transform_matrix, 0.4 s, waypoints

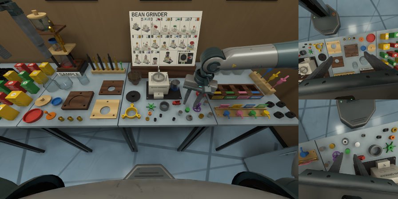R 474 -226 68, 1 0 -100, 36 93 1, 42. L 478 407 352, 0 0 -100, 0 100 0, 128. Base. Camera 129 -1 544, 62 -1 -79, -1 -100 0
right matrix: -0.935 0.355 0.010 0.474 0.355 0.935 0.003 -0.226 -0.008 0.006 -1.000 0.068; gripper: 0.042
left matrix: -1.000 -0.001 -0.001 0.478 -0.001 1.000 -0.001 0.407 0.001 -0.001 -1.000 0.352; gripper: 0.128
base: 0.000 0.000 0.000

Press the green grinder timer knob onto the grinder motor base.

right matrix: -0.938 0.348 0.002 0.467 0.348 0.938 0.003 -0.228 -0.001 0.003 -1.000 0.058
left matrix: -1.000 -0.001 -0.001 0.478 -0.001 1.000 -0.001 0.407 0.001 -0.001 -1.000 0.351
